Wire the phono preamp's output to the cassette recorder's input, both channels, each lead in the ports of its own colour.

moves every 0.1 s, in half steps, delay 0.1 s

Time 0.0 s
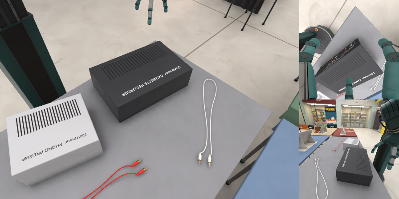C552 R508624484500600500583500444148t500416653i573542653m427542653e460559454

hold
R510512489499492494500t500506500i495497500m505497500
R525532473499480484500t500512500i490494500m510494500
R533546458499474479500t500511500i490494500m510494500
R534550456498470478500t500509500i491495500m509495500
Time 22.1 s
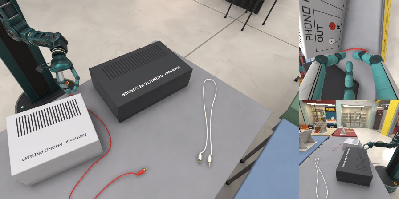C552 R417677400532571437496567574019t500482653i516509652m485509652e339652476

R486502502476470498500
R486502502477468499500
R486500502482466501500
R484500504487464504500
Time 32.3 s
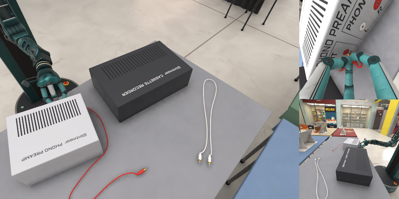C552 R411676377535568436468573560000t500501646i510506650m490506651e338652471

R505498490t500517486i467482471m536479466
R506500489t500518486i466481470m536478465
R506498486t500518486i466481469m536478464
R506498486i466481469m536478464
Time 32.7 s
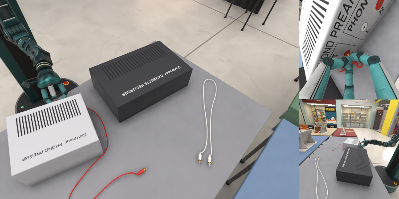C552 R411676376535569436468573560000t500502646i510506650m490506651e339652469

R506498486i465480468m536479465
R506498483
R506498483
hold
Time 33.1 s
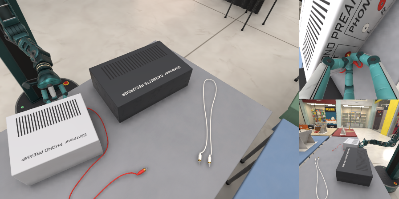C552 R412676374535569436467573561000t500502645i510506651m490506651e340652468

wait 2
R502496496t500512491i470483475m532482473
R499496499t500507494i476486482m526485480
R497498503t500503498i482489488m520488486
R496498504t500501499i485491490m517490489
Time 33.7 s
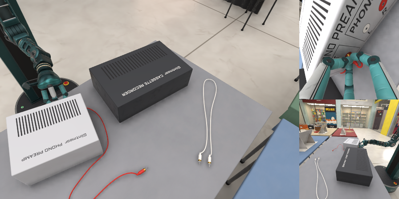C552 R412676374535569436468573561000t500502646i510506651m490506651e340652468

Rt500500501i487493492m515491491
Rt500499500i489494493m513492492
Rt500499501i490494494m512493493
Rt500498501i491495495m511494494
Ri492495495
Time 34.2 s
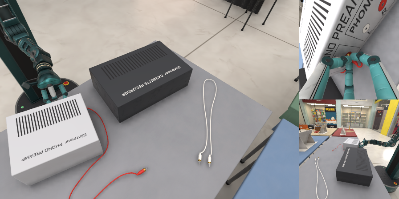C552 R412676374535568436468573560000t500499647i511506651m490506652e339652469

Rt500496502i494497497m507496496
Rt500490504i499500500m501499499
Rt500487505i502501501m497502500
Rt500489504i503502502
Rm497502501
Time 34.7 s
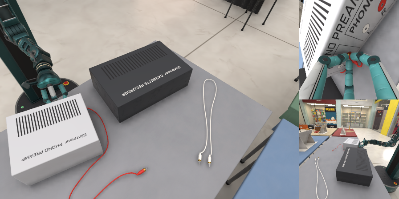C552 R412676375535568436468573560009t500488652i511506651m488507652e339652469

R499498501t500495501i504502501m496502501
R498492504t500495501m496502501
R497484508t500495501
R492470518t500495501m499500500
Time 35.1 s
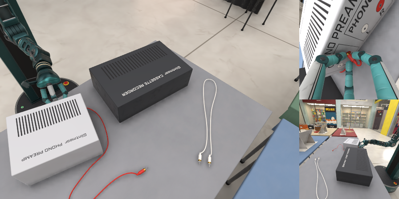C552 R411675375535568436468573560018t500483652i515509653m484509653e339652469

R488460525t500499500
R489472518
R495490507
R500500500t500501500
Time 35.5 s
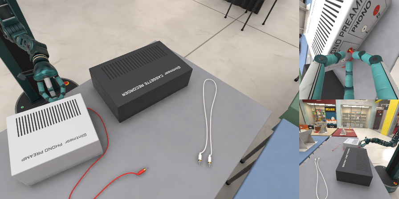C552 R409669379535568436468573560020t500481653i515509653m484509653e336653472

hold
hold
hold
R508466523508502506500t500498500i502501500m499501500
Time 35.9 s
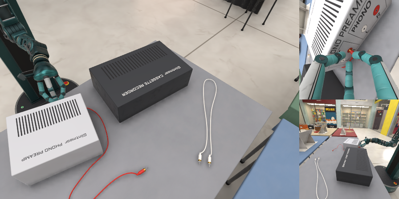C552 R409669379535568436468573560020t500482653i515509653m484509653e336653472

R518436543518502511500
R535420535525498515500
R546422512529496517500
R557422491530494518500
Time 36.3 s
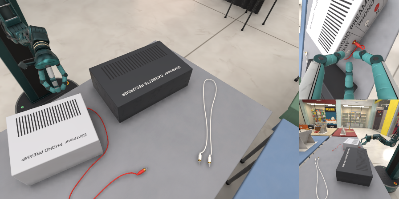C552 R414656386529579445462562569023t500480653i517510653m483510653e342651469

R553428481529494517500
R532454484518496511500
R509482495
hold
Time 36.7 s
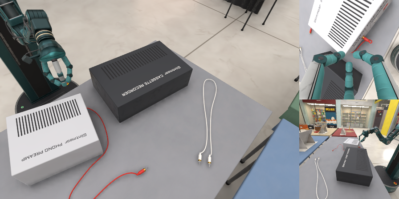C552 R423645383522589460455546576024t500479653i517510653m483510653e360641454

hold
hold
B505500500
B514500499
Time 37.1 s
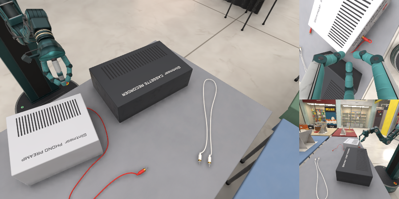C552 R422645383522589460455546576024t500479653i517510653m483510653e361641454

R501502499 B525500499
B535500498
B543500498
B551500497
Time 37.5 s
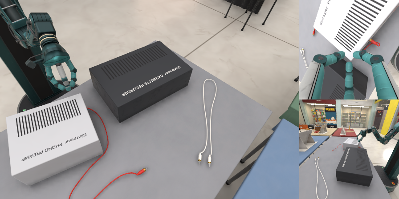C552 R430644375522589459455547576024t500479653i517510653m483510653e367641447

B558500497
B564500497
B567500496
B569500496
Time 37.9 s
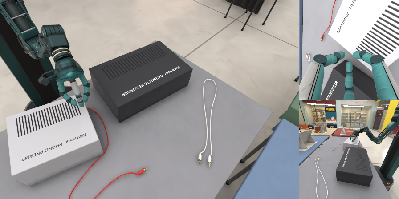C552 R447644356522589459456546577024t500479653i517510653m483510653e383641430

B569500496
B569500496
B567500496
B563500497
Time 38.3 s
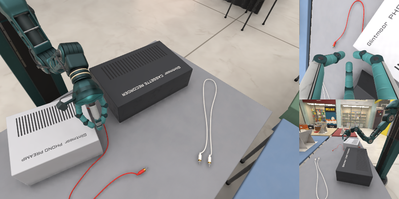C552 R466645334521589459456546577024t500479653i517510653m483510653e404641408

B557500497
B550500497
B542500498
B533500498
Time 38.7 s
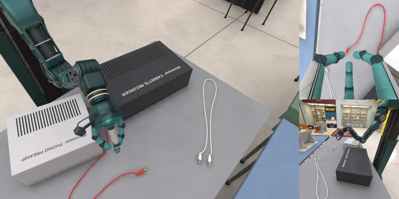C552 R482645316521589459457546578024t500479653i517510653m483510653e420641390

B523500499
B513500499
hold
hold
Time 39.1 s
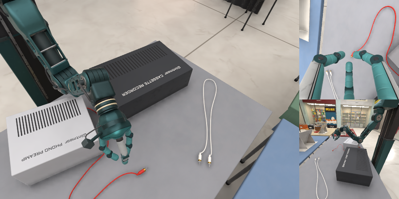C552 R487645309521589459457546578024t500479653i517510653m483510653e427641382

hold
hold
hold
hold
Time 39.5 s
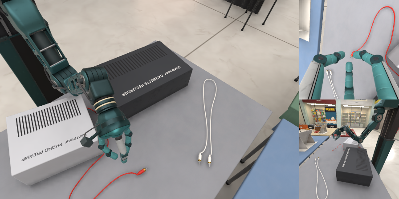C552 R487645310521589459457546578024t500479653i517510653m483510653e427641382

hold
hold
R521520499513498507500
R542544498527494516500
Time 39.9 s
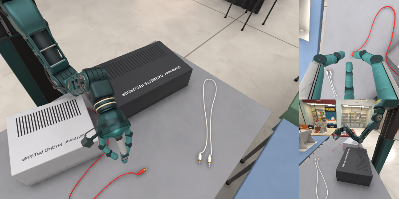C552 R487645310521589459457545578024t500479653i517510653m483510653e427641382

R554560498531492520500
R552568502531492520500
R547572508531490517500
R540572509531490514500
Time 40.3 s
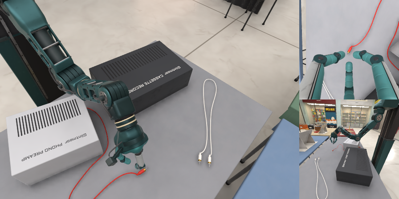C552 R498659310508598482448520583024t500479653i517510653m483510653e436633375

R527574507525492512500
R518570504520494509500
R508546503510496504500
R503516500
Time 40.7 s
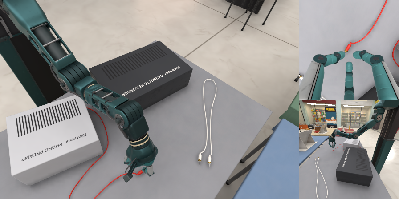C552 R503674312500600500442500582024t500479653i517510653m483510653e442625370

R499502501500500500500
hold
hold
R501518499
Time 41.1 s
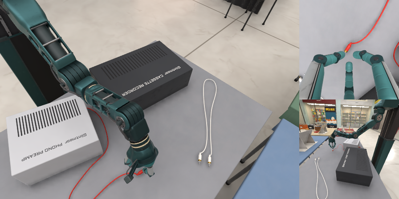C552 R503674312500600500442500582024t500479653i517510653m483510653e443624369

R501538499500502500500
R499546499
R500544500499502499500
R500534500
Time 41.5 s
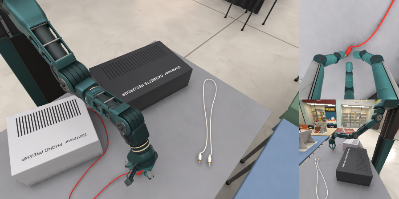C552 R503682312500600500443500582024t500479653i517510653m483510653e443624369

R500524500
R501516499
R500514500
R500508500
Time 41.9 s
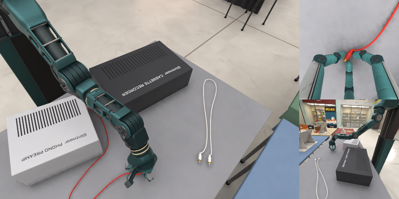C552 R503687312500600500443500582024t500479653i517510653m483510653e443624369

hold
hold
Rt500504500i497498500m503498500
Rt500506500i495497500m505497500
Rt500506500
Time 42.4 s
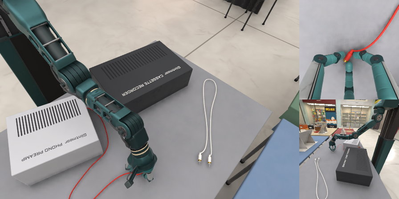C552 R503688312500600500443501582022t500480653i517510653m483510653e443624369

Rt500501499i499499499m505497499
Rt500513493i484491490m516491490
Rt500525484i470483477m529483477
Rt500534477i463478466m536479465
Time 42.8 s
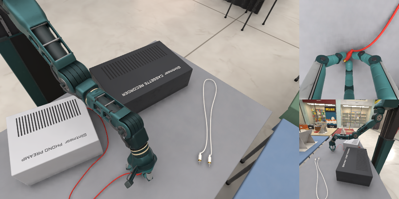C552 R503688312500600500443500582013t500484653i513507652m489507652e443624369

R500502500i468481470m532481469
hold
R500504500
hold
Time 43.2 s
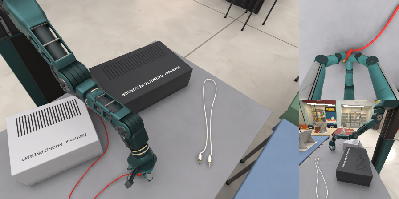C552 R503688312500600499443501582004t500483652i506504649m494504649e443624369

hold
hold
R500500500
R500496500
R500488500
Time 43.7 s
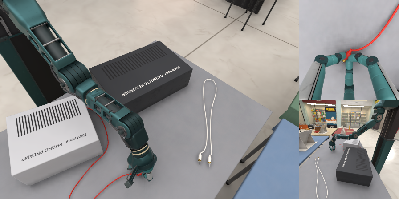C552 R503688312500600499443501582004t500483652i506504649m494503649e443624369

R500478500
R500466500
R500454500
R500438500
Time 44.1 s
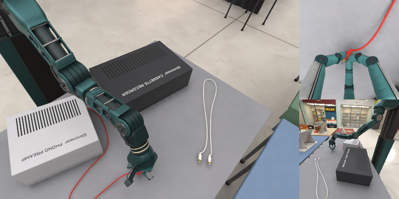C552 R503682312500600499443501582004t500482652i506504649m494503649e443625370

R500432500
R500452500
hold
R500498500
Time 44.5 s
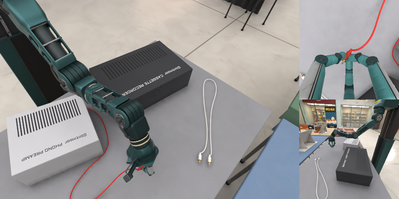C552 R503671312500600499443501582004t500482652i506504649m494503649e443624369

hold
R500498503500502500500
R493482521500514497500
R484466541499528496500
